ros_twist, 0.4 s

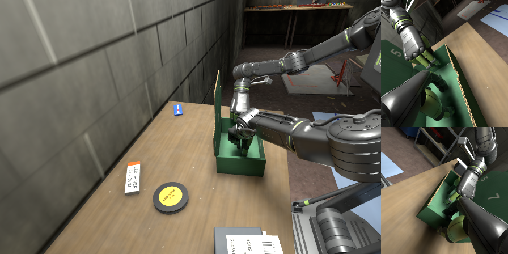R 475 -100 843, 4 2 -100, 0 100 2, 11, tips 16 32 124, 23 58 124, 6 59 124, -10 42 53, -22 41 53. L 474 22 818, 2 0 -100, -18 98 0, 42, tips 14 -14 125, 24 -72 125, 7 -72 125, -10 -40 66, -21 -39 60. Base. Camera 522 658 1356, 18 -81 -56, -98 -18 -6

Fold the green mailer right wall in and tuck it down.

right_twist: {linear: {x: 0.001, y: 0.001, z: -0.001}, angular: {x: 0.00, y: 0.00, z: 0.00}}
right_gripper: {position: 0.000}
right_thumb: {thumb_x: 0.000, thumb_y: 0.000, thumb_z: 0.000}
right_index: {index_x: 0.000, index_y: 0.000, index_z: 0.000}
right_middle: {middle_x: 0.000, middle_y: 0.000, middle_z: 0.000}
right_ring: {ring_x: 0.000, ring_y: 0.000, ring_z: 0.000}
right_little: {little_x: 0.000, little_y: 0.000, little_z: 0.000}
left_twist: {linear: {x: 0.001, y: 0.001, z: -0.001}, angular: {x: 0.00, y: 0.00, z: 0.00}}
left_gripper: {position: 0.025}
left_thumb: {thumb_x: 0.003, thumb_y: -0.029, thumb_z: -0.002}
left_index: {index_x: 0.000, index_y: 0.000, index_z: 0.000}
left_middle: {middle_x: 0.000, middle_y: 0.000, middle_z: 0.000}
left_ring: {ring_x: 0.000, ring_y: 0.000, ring_z: 0.000}
left_little: {little_x: 0.000, little_y: 0.000, little_z: 0.000}
cmd_vel: {linear: {x: 0.000, y: 0.000}, angular: {z: 0.000}}
